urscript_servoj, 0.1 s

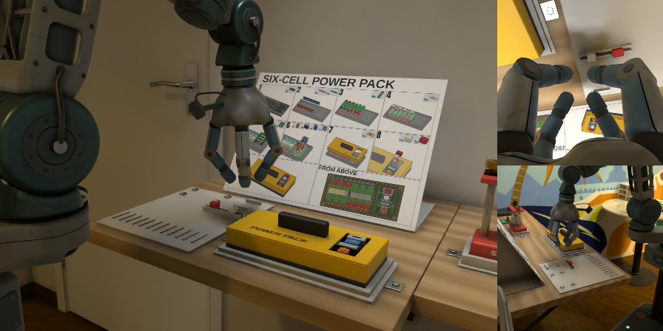R joints 50 -22 7 112 1 55 -42, 487 -297 893, 9 -6 -99, 97 25 8, 33, tips 0 -26 157, 26 0 157, 0 26 157, -26 0 157. Torso joints 490. Base. Camera -248 -485 1095, 94 23 -24, 24 -97 2
servoj([0.8700, -0.3898, 0.1149, 1.9538, 0.0132, 0.9649, -0.7379])
rq_move(202)
set_thumb([0.000, -0.026, 0.157])
set_index([0.026, 0.000, 0.157])
set_middle([0.000, 0.026, 0.157])
set_ring([-0.026, 0.000, 0.157])
set_torso([0.490])
set_base([0.000, 0.000, 0.0000])

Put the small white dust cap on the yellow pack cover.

servoj([0.8651, -0.4185, 0.1561, 1.9778, -0.0149, 0.8875, -0.8379])
rq_move(200)
set_thumb([0.000, -0.027, 0.157])
set_index([0.027, 0.000, 0.157])
set_middle([0.000, 0.027, 0.157])
set_ring([-0.027, 0.000, 0.157])
